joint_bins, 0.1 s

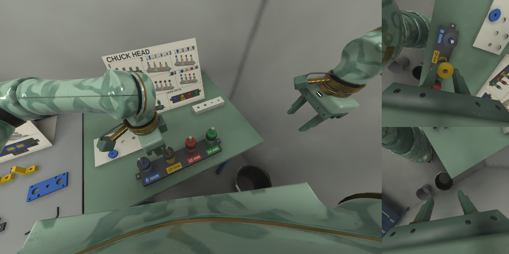R joints 71 88 -59 131 -126 117 95, 321 -378 215, 0 0 -100, 100 -1 0, 58. L joints 85 28 -83 132 127 -121 -103, 300 76 179, 0 1 -100, 93 38 0, 36. Torso joints 377. Base. Camera 122 -10 541, 54 -7 -84, -12 -99 0

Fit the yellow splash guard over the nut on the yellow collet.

128 128 128 128 128 128 128 134 128 128 128 128 128 128 129 69 128 128 128 128
